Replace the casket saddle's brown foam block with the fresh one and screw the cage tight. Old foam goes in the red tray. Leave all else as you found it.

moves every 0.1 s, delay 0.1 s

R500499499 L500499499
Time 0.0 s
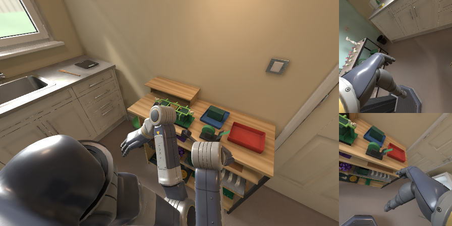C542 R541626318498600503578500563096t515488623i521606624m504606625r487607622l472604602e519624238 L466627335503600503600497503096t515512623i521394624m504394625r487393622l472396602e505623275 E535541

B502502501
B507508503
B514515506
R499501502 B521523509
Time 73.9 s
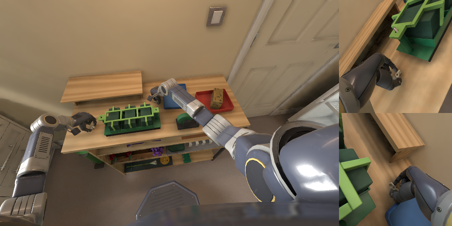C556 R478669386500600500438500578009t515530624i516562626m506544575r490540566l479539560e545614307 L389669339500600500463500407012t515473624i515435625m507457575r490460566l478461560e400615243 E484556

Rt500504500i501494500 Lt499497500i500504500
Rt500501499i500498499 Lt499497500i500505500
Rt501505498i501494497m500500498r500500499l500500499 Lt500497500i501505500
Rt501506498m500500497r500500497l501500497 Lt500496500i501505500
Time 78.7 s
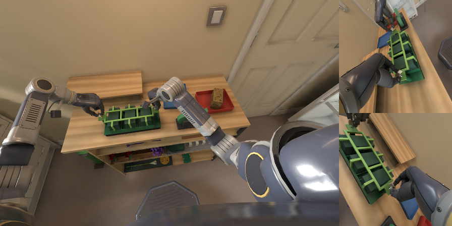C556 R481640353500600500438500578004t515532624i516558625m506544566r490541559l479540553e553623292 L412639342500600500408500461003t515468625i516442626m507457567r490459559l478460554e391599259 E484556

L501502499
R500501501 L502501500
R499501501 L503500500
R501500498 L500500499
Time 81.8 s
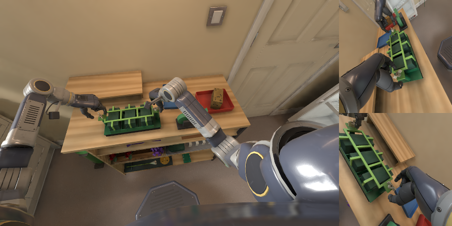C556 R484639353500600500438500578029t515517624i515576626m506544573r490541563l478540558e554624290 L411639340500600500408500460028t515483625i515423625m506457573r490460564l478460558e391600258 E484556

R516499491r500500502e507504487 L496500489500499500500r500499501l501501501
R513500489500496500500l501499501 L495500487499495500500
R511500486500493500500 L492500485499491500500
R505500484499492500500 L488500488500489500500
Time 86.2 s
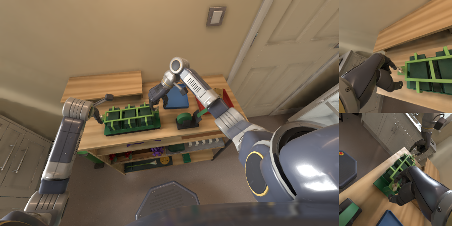C556 R484640353500600500409500459027t515517624i516573625m506544574r490541566l479539559e556609312 L412640338500600500563500422026t515483625i515427625m507457575r490460566l479461559e409621246 E484556

R499499519500492500500i499505500 L520499509501489500500i500495501e503494521
R506499516500492501500 L521500502500489500500
R512499513501492501500i499500500 L520500495500489500500i501500500
R516500508501492500500i499497500 L516499489500489500500
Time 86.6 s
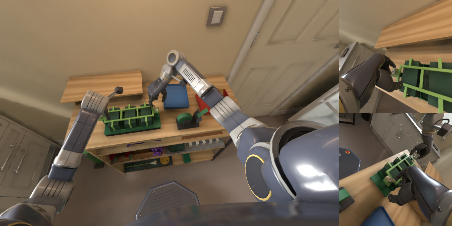C556 R485640361500600500416500446031t515517624i515581625m506544574r490541566l479539559e551600319 L421640340500600500577500437030t515483625i514418626m507457575r490460566l479461559e412618256 E484556

R517500502500492500500 L511500485500489500500i501504499
R514500494500492500500i500495500 L503500485500489500500i501506499
R510499489500493500500i501494500e506499500 L497500487499490500500i501508499
R506499491500495499500i501494500 L496499492499494500500
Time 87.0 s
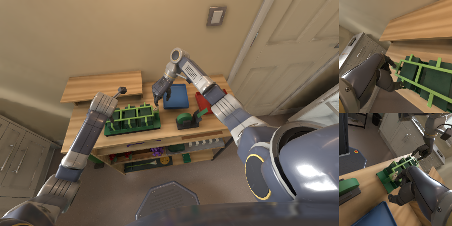C556 R490640361499600500422499437031t515516624i514580625m506544574r490541566l479539559e552599319 L422640335500600501586501449029t515483625i516421625m507457575r490460566l479461559e415620255 E484556

R502498496500498499500i502495500 L498498496i499503500
R497493502 L502493502500499500500
R494488504 L503488506i498500500
R491488497i500501500 L495489507i499499500
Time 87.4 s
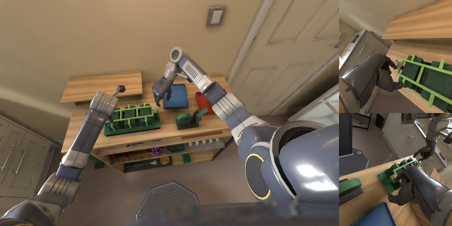C556 R490638361500600500424500435028t515516624i516574625m506544574r490541566l479539559e552598320 L422638335500600500588500452027t515483625i515426625m507457575r490460566l479461559e415619257 E484556

R488492487i499502500 L484492507i500498501
R484498480 L477497508
R482504479 L476504508i500499500
R486513486i500501500 L483513507e494499497
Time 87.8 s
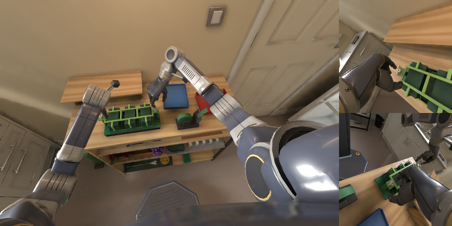C556 R484636355500600500424500435028t515517624i515576625m506544574r490541566l479539559e551599320 L415636339500600500588500452028t515483625i515424626m507457575r490460566l479461559e412617259 E484556

R491519494 L492518505
R496513498 L498513503
R500504499
hold
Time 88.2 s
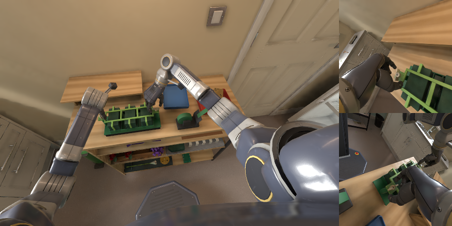C556 R481642353500600500424500435029t515517624i515577625m506544574r490541566l479539559e549602317 L412642341500600500588500452028t515483625i515424625m507457575r490460566l479461559e412617258 E484556

hold
hold
hold
hold
R500500499500497500500t500505500i500495500 L500500499500494500500t500494500i500505500
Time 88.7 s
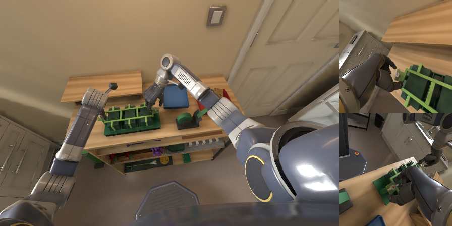C556 R481642353500600500424500435029t515517624i515577625m506544574r490541566l479539559e549602318 L412642341500600500588500452028t515483625i515424625m507457575r490460566l479461559e412617258 E484556

R499500498500494500500 L499501499500488500500
R499501497500493500500t500505500i500495500 L499501499500487500500i500505500
R499501498500494500500t500504500i500495500 L500500499500488500500t500495500i500505500
R500500499501496500500t500503500i500495500 L501500499500492500500t500495500i500505500
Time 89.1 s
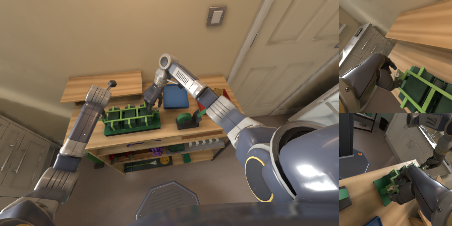C556 R480642352500600500429500429021t515522624i515572625m506544574r490541566l479539559e547601318 L411642341500600500594500467020t515478625i515429625m507457575r490460566l479461559e413617261 E484556

Rt500504500i500495500 Lt500495500i500505500
R501499498500500500500t500504500i500495500 L500499499t500495500i500505500
Rt500504500i500495500 Lt500494500i500505500
Rt499504500i500495500 Lt500495500i501505500
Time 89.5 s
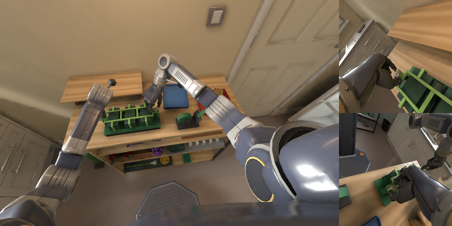C556 R480642352500600500431500428014t515526624i515565626m506544574r490541566l479539559e546600319 L411642341500600500596500471010t515471625i515435625m507457575r490460566l479461559e414616262 E484556

R500500499t500504500i501495500 Lt500494500i501505500
Rt500504500i501495500 Lt500499499i501505500
R500499499500502500500t500504500i500495500 L500500499500502500500t500500499i500505500
R500499499500514500500t500499500i500495500 L500500499501514500500t500494499i500503499
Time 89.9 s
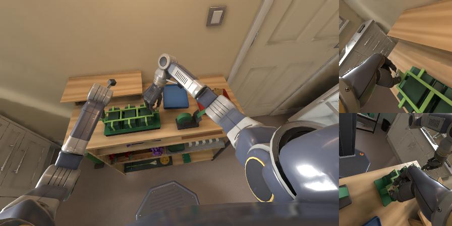C556 R480642353500600500431500428007t515530624i516559626m506544574r490541566l479539559e546600319 L411642341500600500596500471005t515469625i516440626m507457575r490460566l479461559e414616262 E484556

R500500499500527500500t500502499i500498499e519517485 L500500498500528500500t501486497i501508497m500500498r500500498l500500498e490506478
R501500499500536500500t501508498i501493497m500500499r500500499 L501500498500536500500t501480494i502514494m500500497r500500497
R501500499500540500500t502515496i502489495m500500497r500500497l500500497 L500500499500539500500t500480493i503517493m500500497l501500497
R500499499500540501500t502509498i501492497 L500500499500541500500m500500497r500500497e489503473
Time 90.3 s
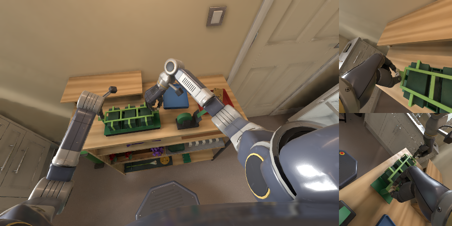C556 R480643353500600500404500471005t512531624i516558625m506544573r490541565l479539558e555610310 L411642341500600499570500428003t517466625i516441625m507457572r490460563l479461557e410619251 E484556

R500499499500540500500t503509498m500500497r500500497 L500499499501541499500t499482494m500500497r500500497l501499498
R500499499500540500500t505510498i501491498m500500497r500500497l501501498 L500499499501540499500t498482494m500500497l500500498
R500499499500539500500t506511497i501490497m500500497l501501498 L500499500501539500500t496483494m500500497r500500497l500500498e483492488
R501499499500538500500t506513497i502488496m500500497r500500497l501501498 L501499500501538500500
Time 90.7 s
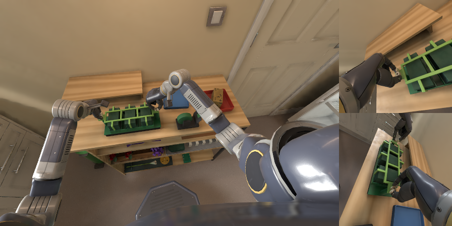C556 R480643353500600500403500524005t509531624i516557625m507544570r490541561l479540555e557618300 L411643341500600500523500403002t519466625i516440625m507456569r491460561l479460555e406619244 E484556

R501499499500536500500t507515496i502487495m500500497l500500498 L501499499500536500500t494483494m500500497r500499497l500499498
R501499499500534500500t508516496i502485494m500500497r500501497l500500498 L501499499500534500500
R501499499500532500500t510517495i502484493m500500497l500500498 L502499499501532499500t491483494m500500497l500499498
R501499499500528500500t511518495i502483493m500500497l500501498 L502499498501529499500i503518493m500500497r499499499
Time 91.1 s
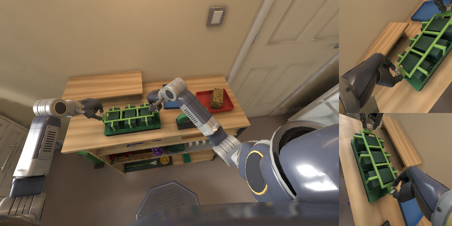C556 R480643353499600500428500569004t506532623i517557625m507544566r490541558l479540553e555624291 L411643341500600500471500404002t522465624i516440625m507456566r491459558l479460553e398614243 E484556

R502499499500524499500r499501498 L502499498500525500500
R503499499500520499500t515517496m500501498 L502499499500520500500t488485494m500499498r499499499l500499499
R503499499501515499500 L502499498500515500500
R503499499501509499500 L502499498500509501500
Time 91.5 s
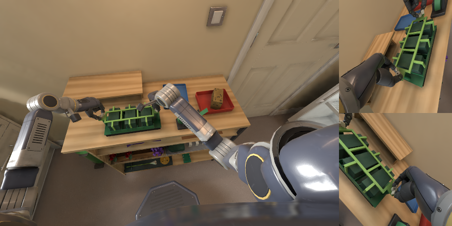C556 R480643352499600500454499589002t503533622i516555625m507545563r490542556l478541551e551625288 L411643342501600500442501419002t523464624i515439625m507456563r490458557l478459551e395609246 E484556

R502499499
Rt518518496i503486495r500501500 L502499498500502500500
Lt486485494i504520492r500499499
R502499499
